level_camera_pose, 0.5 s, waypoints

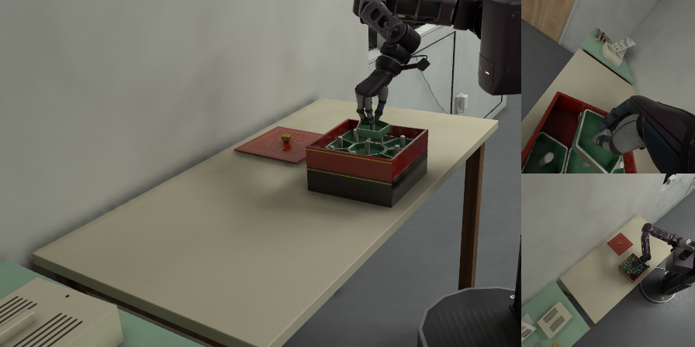R 232 491 1418, -5 100 -2, -85 -5 -52, 5, tips 13 30 104, 20 47 106, 5 49 106, -8 34 50, -18 34 46. Base. Camera 673, -3 40 92, 100 8 0
R558623604495600498415495448005t500500500i500500500m500500500r500500500l500500500 B500500500

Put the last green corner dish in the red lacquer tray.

R560625590495600497417495445000t499505498i500497499m500497499r500500501l501500501
